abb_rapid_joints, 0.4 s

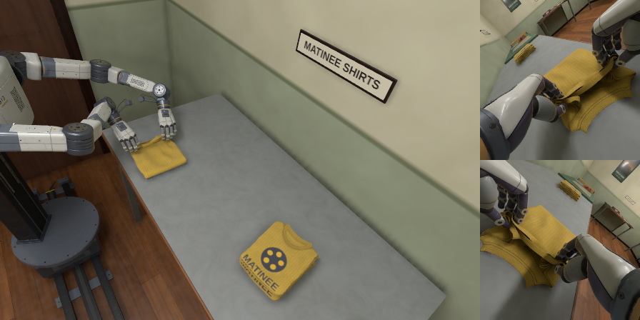R joints 80 -4 -104 85 49 -111 143, 528 40 40, 18 -7 -98, 60 -78 17, 4, tips 16 40 122, 21 58 125, 4 59 124, -13 55 122, -27 57 109. L joints 71 27 -77 53 118 -62 -64, 660 105 42, -6 -19 -98, -24 96 -17, 3, tips 16 -41 122, 21 -59 125, 4 -59 125, -13 -55 122, -28 -57 110. Torso joints 655. Base. Camera 806 -1032 1026, 15 69 -71, 99 -14 8
T_ROB_R: MoveAbsJ [80.0,-3.6,-103.8,84.9,48.8,-110.7,142.5], vmax, fine, tool0;
T_ROB_R: g_MoveTo 3.6;
T_ROB_R: Set_thumb [15.6,40.0,122.3];
T_ROB_R: Set_index [20.9,58.1,124.7];
T_ROB_R: Set_middle [3.6,59.0,124.3];
T_ROB_R: Set_ring [-12.5,55.2,122.0];
T_ROB_R: Set_little [-27.2,57.0,109.3];
T_ROB_L: MoveAbsJ [70.7,26.9,-76.5,53.1,118.0,-61.9,-63.6], vmax, fine, tool0;
T_ROB_L: g_MoveTo 3.3;
T_ROB_L: Set_thumb [16.0,-40.6,122.4];
T_ROB_L: Set_index [20.6,-59.0,125.1];
T_ROB_L: Set_middle [3.7,-58.7,124.6];
T_ROB_L: Set_ring [-12.5,-55.2,122.1];
T_ROB_L: Set_little [-28.0,-56.6,109.6];
Set_torso [655.2];
Set_base [0.0,0.0,0.0];

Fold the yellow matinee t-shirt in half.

T_ROB_R: MoveAbsJ [76.9,-3.5,-101.9,84.3,45.1,-111.3,141.8], vmax, fine, tool0;
T_ROB_R: g_MoveTo 0.0;
T_ROB_R: Set_thumb [16.7,47.2,119.8];
T_ROB_R: Set_index [20.5,53.0,123.0];
T_ROB_R: Set_middle [3.8,57.3,123.5];
T_ROB_R: Set_ring [-12.5,55.0,122.0];
T_ROB_R: Set_little [-27.1,57.0,109.3];
T_ROB_L: MoveAbsJ [70.0,26.9,-76.7,52.4,117.9,-61.8,-64.4], vmax, fine, tool0;
T_ROB_L: g_MoveTo 0.0;
T_ROB_L: Set_thumb [16.3,-48.8,119.3];
T_ROB_L: Set_index [20.3,-52.5,123.0];
T_ROB_L: Set_middle [3.8,-56.3,123.7];
T_ROB_L: Set_ring [-12.5,-55.1,122.1];
Set_base [0.0,-0.1,0.0];
